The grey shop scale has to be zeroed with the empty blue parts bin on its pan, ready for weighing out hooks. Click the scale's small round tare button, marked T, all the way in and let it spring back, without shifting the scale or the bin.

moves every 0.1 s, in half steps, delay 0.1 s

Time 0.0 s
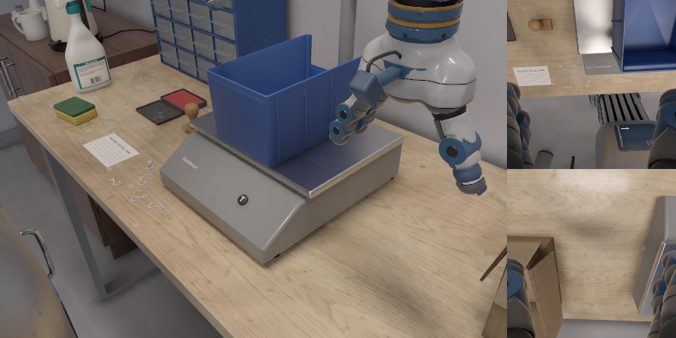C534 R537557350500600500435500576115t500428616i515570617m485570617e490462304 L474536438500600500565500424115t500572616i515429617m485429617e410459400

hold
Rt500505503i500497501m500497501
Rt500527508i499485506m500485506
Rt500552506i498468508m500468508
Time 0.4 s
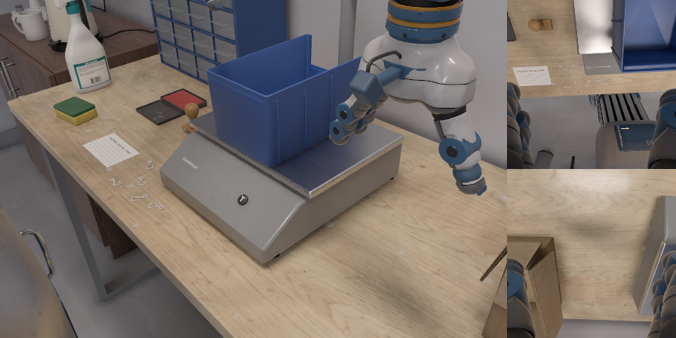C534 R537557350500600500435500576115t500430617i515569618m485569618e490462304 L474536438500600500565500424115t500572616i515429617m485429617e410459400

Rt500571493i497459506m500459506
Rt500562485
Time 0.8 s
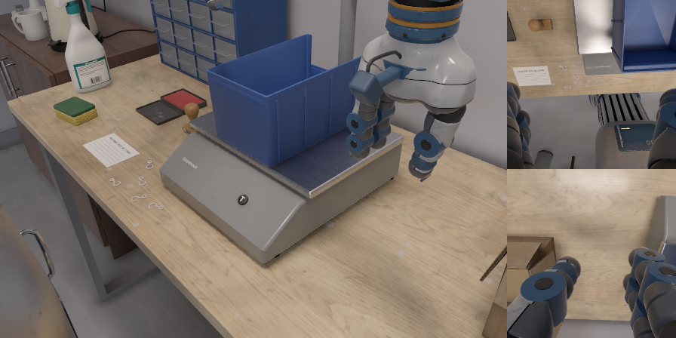C534 R537557350500600500435500576009t500500614i512532625m485532625e490462304 L474536438500600500565500424115t500572616i515429617m485429617e410459400

Rt500508494i500492498m500492498
Rt500502499i501493494m500493494
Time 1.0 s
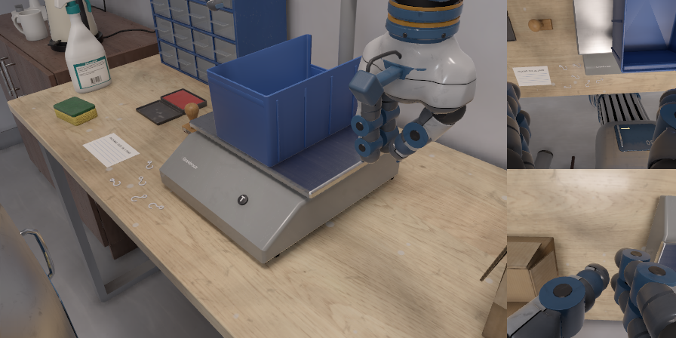C534 R537557350500600500435500576000t500506609i512529625m485529625e490462304 L474536438500600500565500424115t500572616i515429617m485429617e410459400

Rt500496503i502496484m500496484
Rt500493505i503500475m500500475
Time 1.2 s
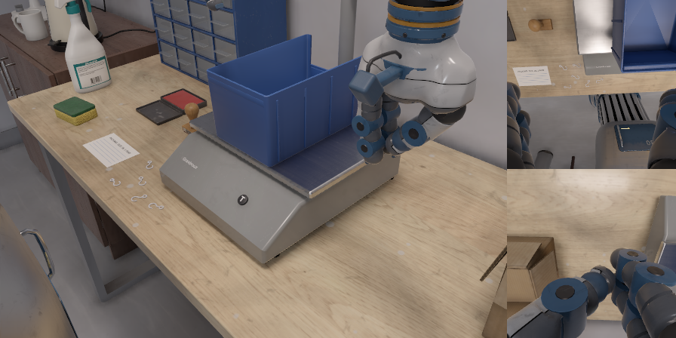C534 R537557350500600500435500576000t500508608i513523622m485523622e490462304 L474536438500600500565500424115t500572616i515429617m485429617e410459400

Ri502506476m500506476
Rt500498501
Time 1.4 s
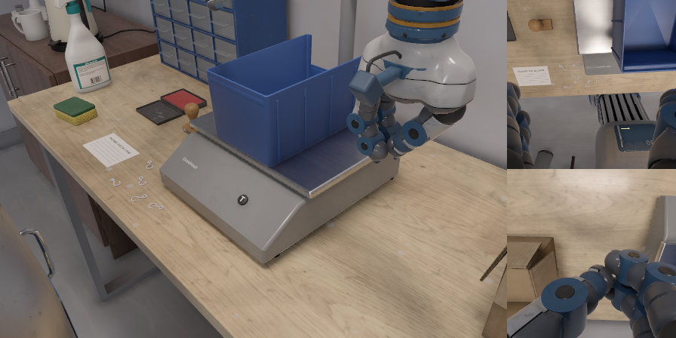C534 R537557350500600500435500576000t500504611i515520608m485520608e490462304 L474536438500600500565500424115t500572616i515429617m485429617e410459400

Rt500496502
Rt500497502i500503497m500503497
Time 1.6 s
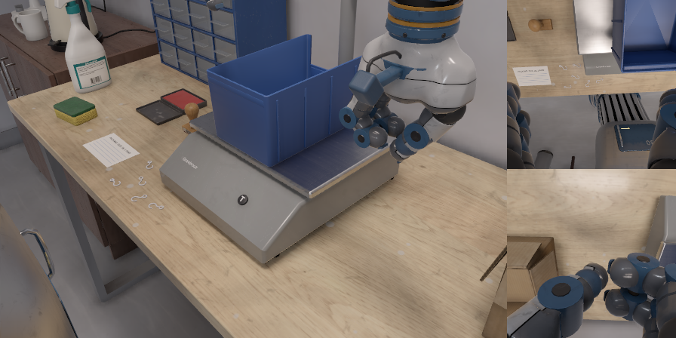C534 R537557350500600500435500576000t500502612i515525597m485525597e490462304 L474536438500600500565500424115t500572616i515429617m485429617e410459400

Ri500502498m500502499
R487504501502500499500t500499501
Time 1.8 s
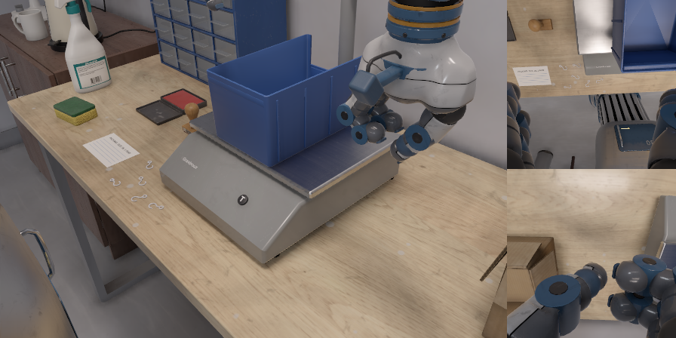C534 R537557350500600500435500576004t500500614i515527596m485527596e490462304 L474536438500600500565500424115t500572616i515429617m485429617e410459400

R468510504504500495500
R444516510506500491500i500501500 L498498499
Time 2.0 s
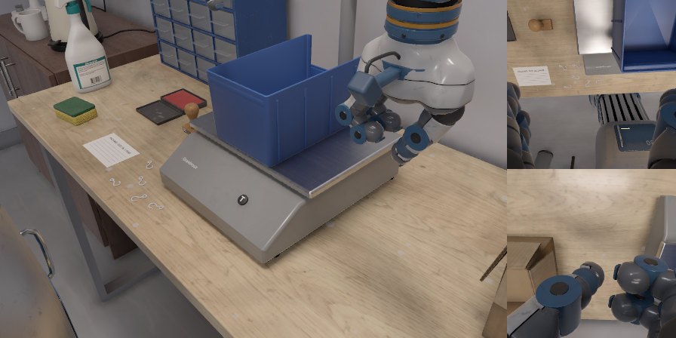C534 R534558350502600501435500576005t500499614i515527595m485527596e488461303 L474536438500600500565500424115t500572616i515429617m485429617e410460400

R423522516509500488500
R413524522512498487500
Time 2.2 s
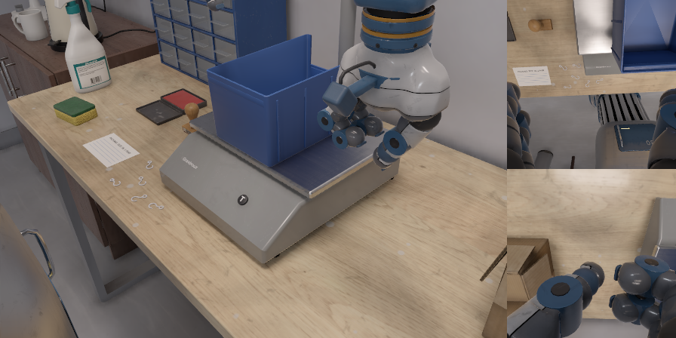C534 R528560351505600504436500576005t500500614i515527595m485527596e485457303 L474536438500600500565500424115t500572616i515429617m485429617e410460400

R411524530512498487500
R412524534512500487500t500499500
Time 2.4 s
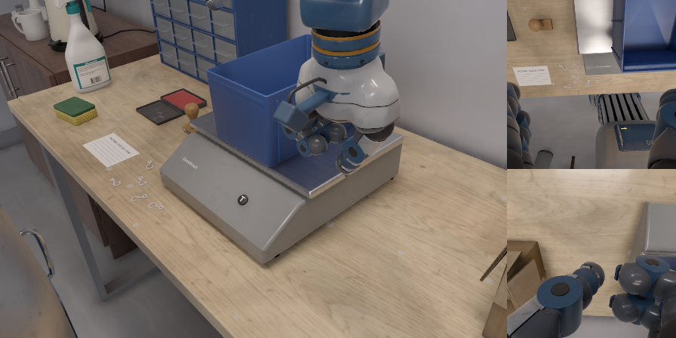C534 R519563354510599509435500576005t500500614i515528595m485527596e480455304 L474535438500600500565500424115t500572616i515429617m485429617e410460400

R415524537512500487500
R416526541512500487500
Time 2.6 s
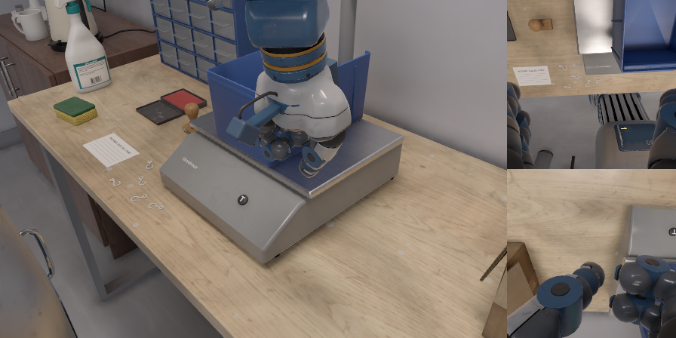C534 R509566358515598513435500576005t500500614i515528595m485527596e475452309 L474536438500600500565500424115t500572616i515429617m485429617e410460400

R417528546512500487500
R420530549512500487500
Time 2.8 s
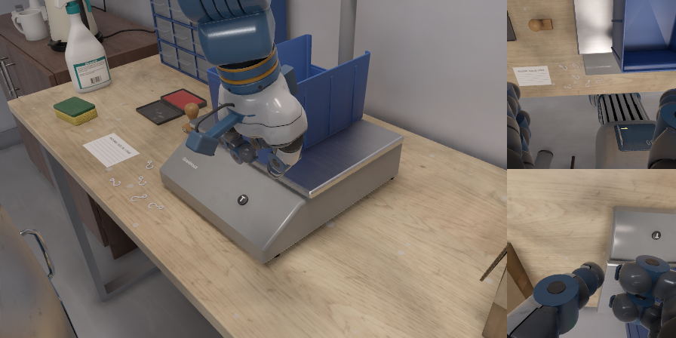C534 R500569362520596518435500576006t500499614i515528595m485527596e467451318 L474535438500600500565500424115t500572616i515429617m485429617e410460400

R425530554510500486500
R432532558511498484500
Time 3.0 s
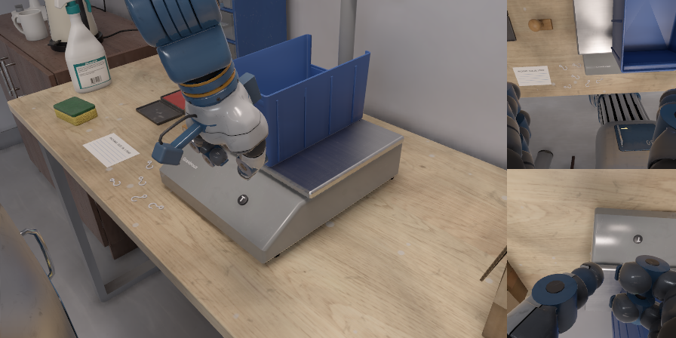C534 R492572368524595522435500576006t500499614i515528595m485527596e452453332 L474536438500600500565500424115t500572616i515429617m485429617e410460400

R441538563512498485500e350558609
R458542563512500485500e381572588
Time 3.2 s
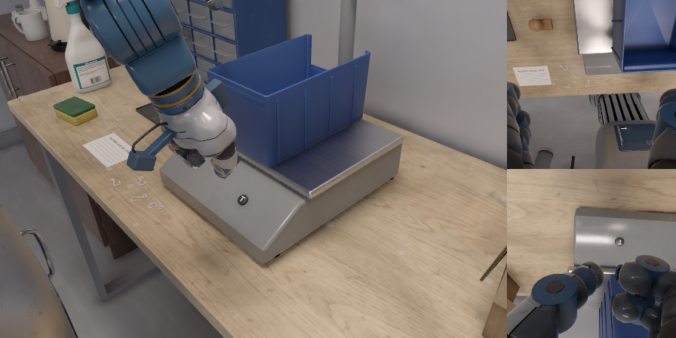C534 R483577376531591527434500575006t500499614i515528595m485527596e435459344 L474535438500600500565500424115t500572616i515429617m485429617e410459400

R478548558512500487500e410578573
R496546545509498490500e441572557
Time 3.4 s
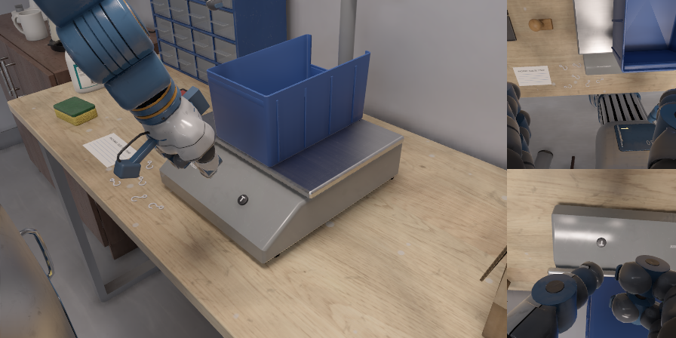C534 R480583382536588531434500575006t500499614i515528595m485527596e425467352 L474535438500600500565500424115t500572616i515429617m485429617e410459400

R506536531506498493500e469558539
R508522517505500497500
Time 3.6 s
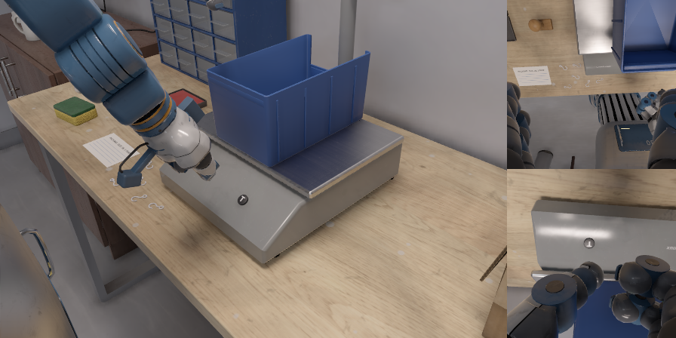C534 R480586386537587532434500575006t500499614i515528595m485527596e421474357 L474536438500600500565500424115t500572616i515429617m485429617e410459400

R503508505502500499500
hold
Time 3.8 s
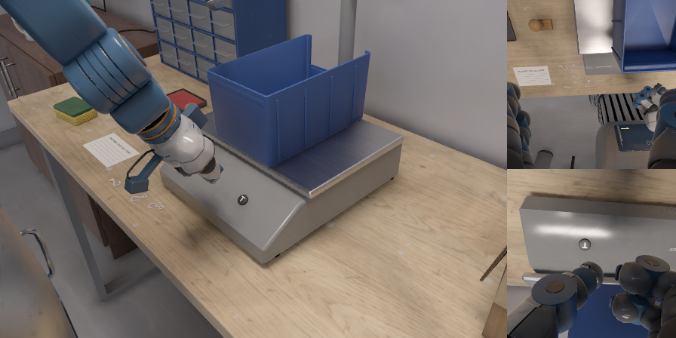C534 R481588387538586534434500575006t500499614i515528595m485527596e420476358 L474536438500600500565500424115t500572616i515429617m485429617e410459400

hold
R502502501
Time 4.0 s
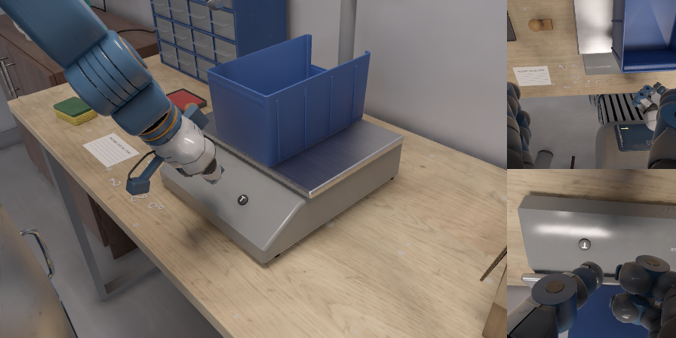C534 R481588387538586534434500575006t500499614i515528595m485527596e420476358 L474535438500600500565500424115t500572616i515429617m485429617e410459400

R510512503
R517524507
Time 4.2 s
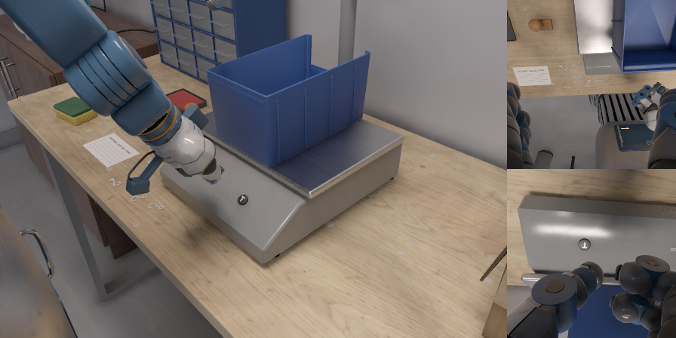C534 R482588387538586534434500575006t500499614i515528595m485527596e421477359 L474535438500600500565500424115t500572616i515429617m485429617e410459400

R521528508
R520528510
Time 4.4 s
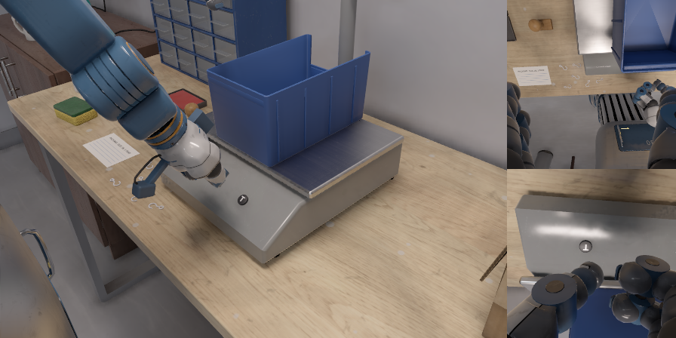C534 R484591388538586534434500575006t500499614i515528595m485527596e423480361 L474536438500600500565500424115t500572616i515429617m485429617e410459400

R520530510
R518528509
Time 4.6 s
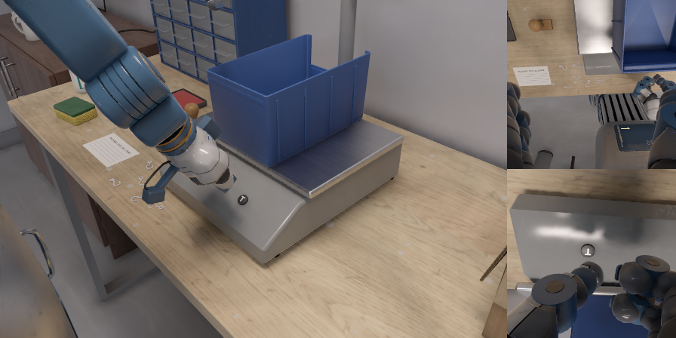C534 R487596390538586534434500575006t500499614i515528595m485527596e425484363 L474536438500600500565500424115t500572616i515429617m485429617e410459400

R514524508
R511520507
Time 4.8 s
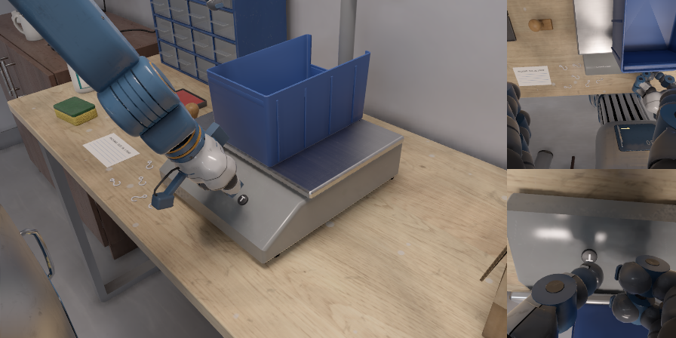C534 R488598390538586534434500575006t500499614i515528595m485527596e426486365 L474536438500600500565500424115t500572616i515429617m485429617e410459400

R507516506
R503512503
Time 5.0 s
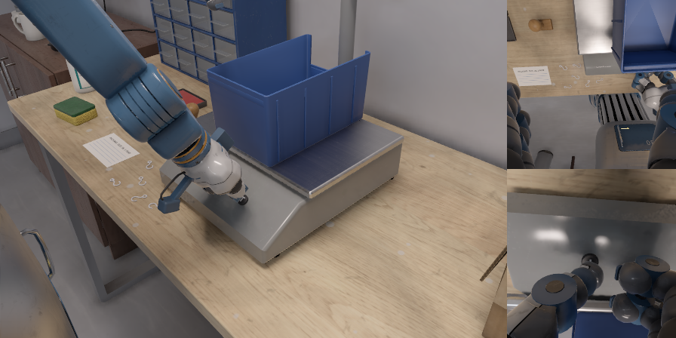C534 R489600391538586534434500575006t500499614i515528595m485527596e427488366 L474536438500600500565500424115t500572616i515429617m485429617e410459400

R503508503
R503506503t500497502
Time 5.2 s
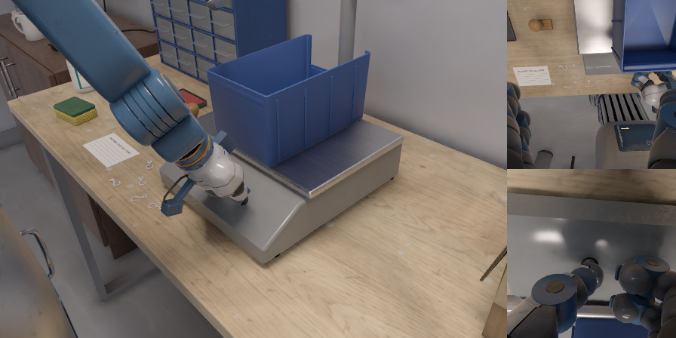C534 R490601391538586534434500575006t500499614i515528595m485527596e427489366 L474535438500600500565500424115t500572616i515429617m485429617e410459400

Rt500500501
R501504502t500497502
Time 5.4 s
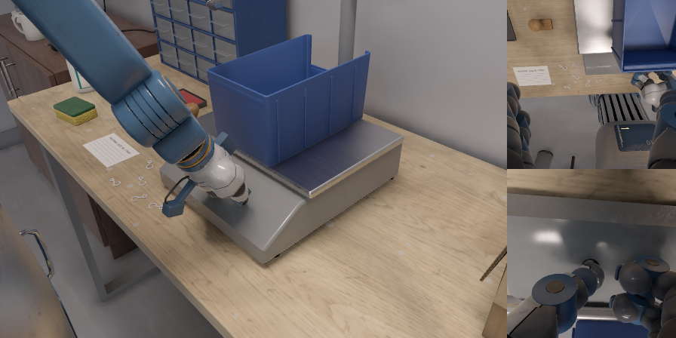C534 R490601391538586534434500575006t500500614i515528595m485527596e428490366 L474535438500600500565500424115t500572616i515429617m485429617e410459400

Rt500498501
Rt500499501
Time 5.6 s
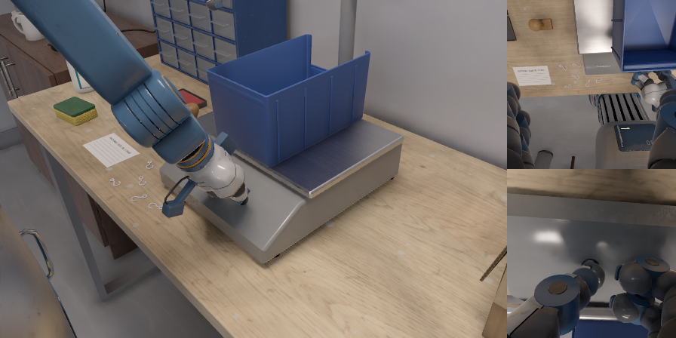C534 R490601391538586534434500575005t500500614i515528595m485527596e428490366 L474535438500600500565500424115t500572616i515429617m485429617e410459400

R499502502
R493486496t500498501
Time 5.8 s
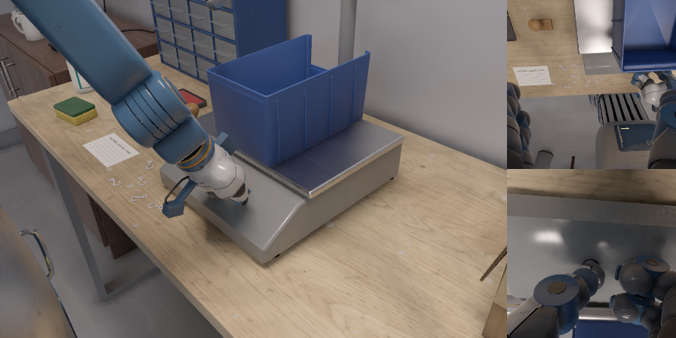C534 R490601391538586534434500575005t500500614i515528595m485527596e427490366 L474535438500600500565500424115t500572616i515429617m485429617e410460400

R483464487t500499500
R473438476t500499500
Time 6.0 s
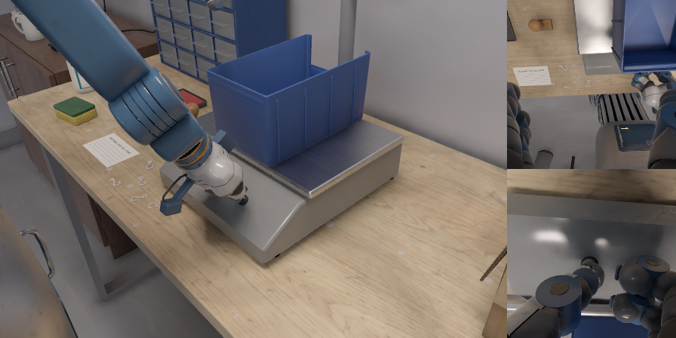C534 R488598390538586534434500575006t500499614i515528595m485527596e426486364 L474536438500600500565500424115t500572616i515429617m485429617e410460400

R465422470
R463420469t500501500
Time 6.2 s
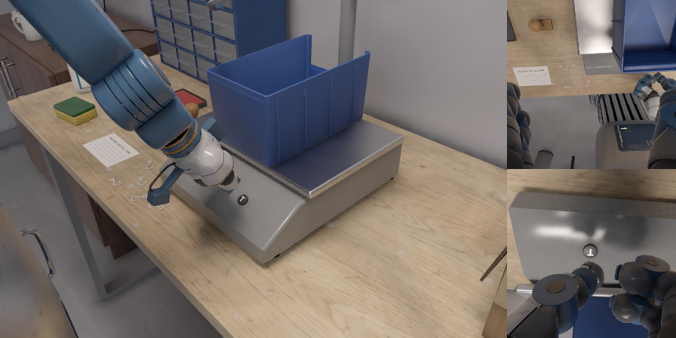C534 R483587386538586534434500575006t500499614i515528595m485527596e423477359 L474535438500600500565500424115t500572616i515429617m485429617e410460400

R466430472
R475446479
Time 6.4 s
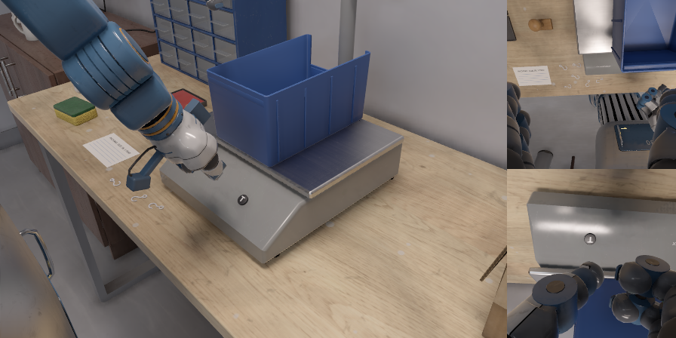C534 R481581384538586534434500575006t500499614i515528595m485527596e421469353 L474535438500600500565500424115t500572616i515429617m485429617e410460400

R483462485t500500501
R492480492
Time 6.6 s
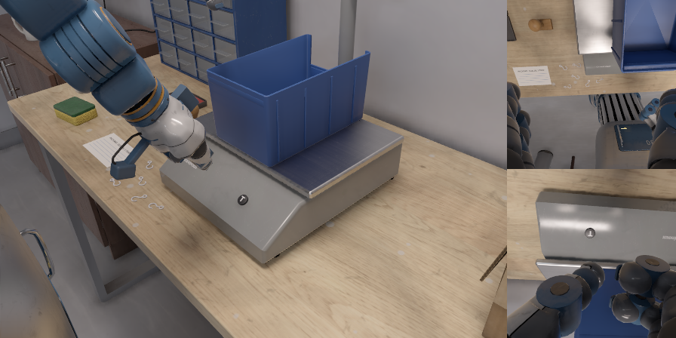C534 R479577382538586534434500575005t500500614i515528595m485527596e420465348 L474535438500600500565500424115t500572616i515429617m485429617e410460400

R497492497
hold
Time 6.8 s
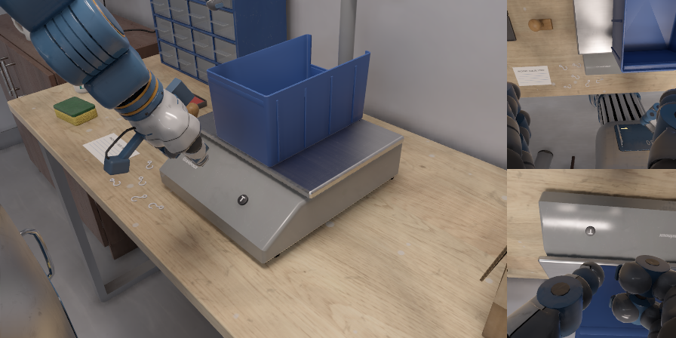C534 R478576382538586534434500575006t500499614i515528595m485527596e419464347 L474536438500600500565500424115t500572616i515429617m485429617e410460400

R500500500
hold
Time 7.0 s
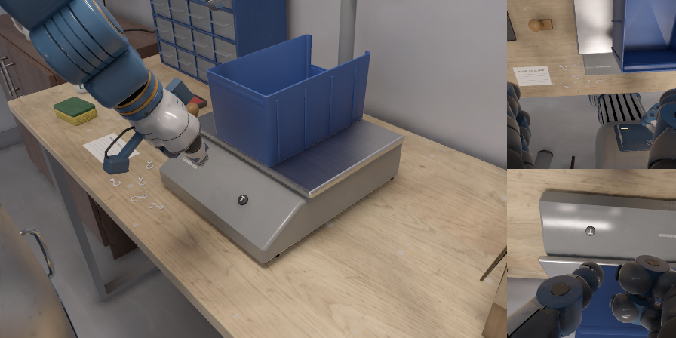C534 R478576382538586534434500575006t500499614i515528595m485527596e419464347 L474536438500600500565500424115t500572616i515429617m485429617e410459400

Rt500490505i500503508m500503507
Rt500467510i500515520m500515519
Rt500447507i500532523m500532523
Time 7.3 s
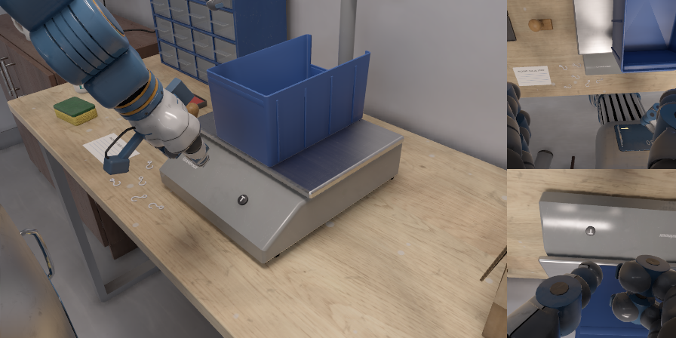C534 R478576382538586534434500575026t500485621i515534607m485533607e419464348 L474536438500600500565500424115t500572616i515429617m485429617e410459400

Rt500440499i500538516m500539516
Rm500530506
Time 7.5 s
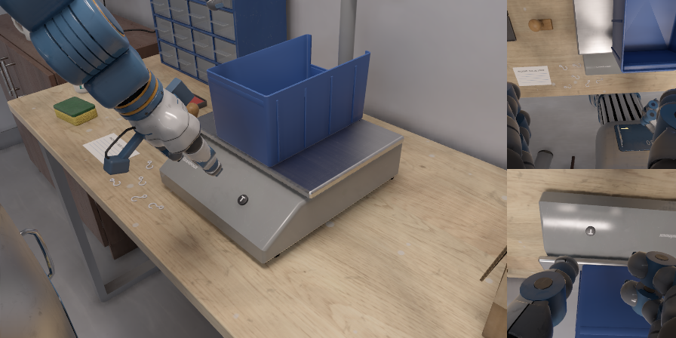C534 R478576382538586534434500575071t500458624i515552618m485552618e419464348 L474536438500600500565500424115t500572616i515429617m485429617e410459400

Ri500516500
Rt500485494i500508498m500509498
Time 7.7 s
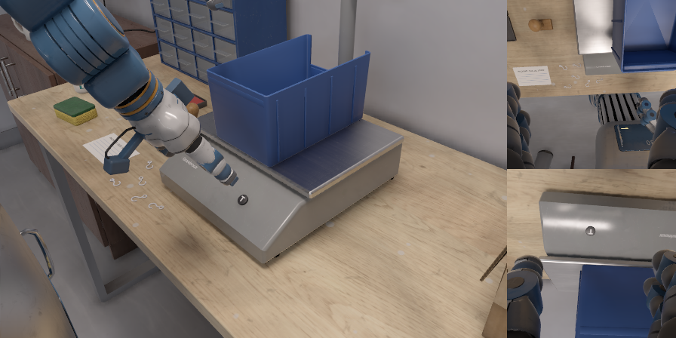C534 R478576382538586534434500575109t500435619i515567618m485566618e419464348 L474536438500600500565500424115t500572616i515429617m485429617e410459400

Rm500505499
hold
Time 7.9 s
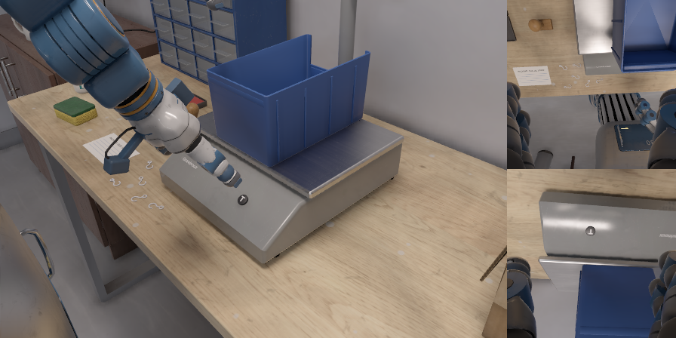C534 R478576382538586534434500575115t500431617i515569618m485570618e419464348 L474536438500600500565500424115t500572616i515429617m485429617e410459400

hold
hold
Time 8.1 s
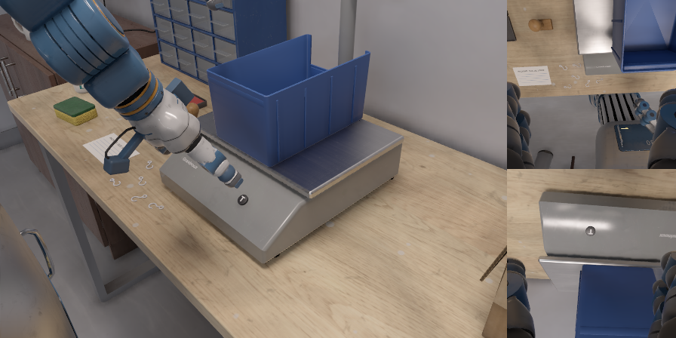C534 R478576382538586534434500575115t500429616i515570617m485571617e419464348 L474536438500600500565500424115t500572616i515429617m485429617e410459400

hold
Rt500499500
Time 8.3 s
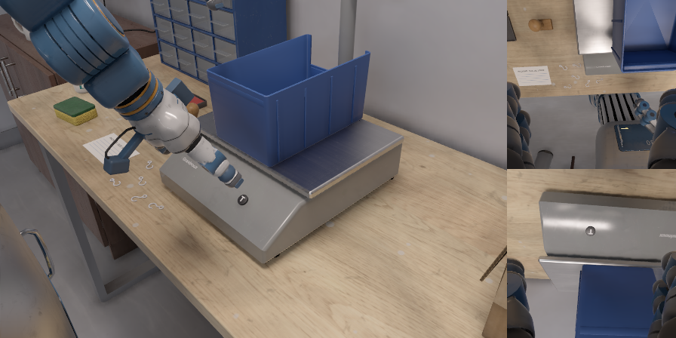C534 R478576382538586534434500575115t500429616i515570617m485571617e419464348 L474536438500600500565500424115t500572616i515429617m485429617e410459400

hold
hold
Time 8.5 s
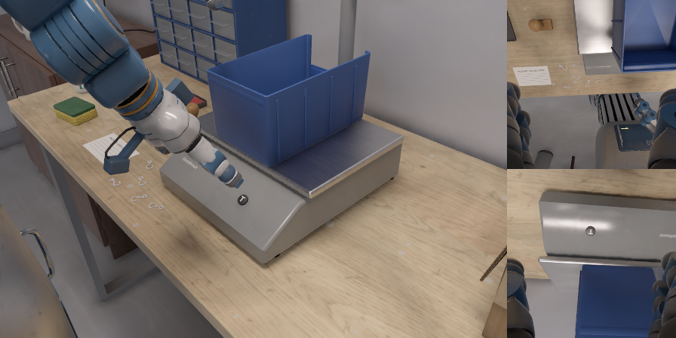C534 R478576382538586534434500575115t500428616i515570617m485571617e419464348 L474536438500600500565500424115t500572616i515429617m485429617e410459400

hold
hold
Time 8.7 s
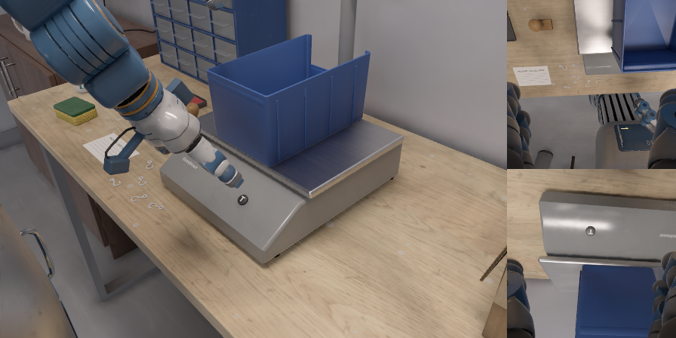C534 R478576382538586534434500575115t500428616i515570617m485571617e419464348 L474536438500600500565500424115t500572616i515429617m485429617e410459400

done
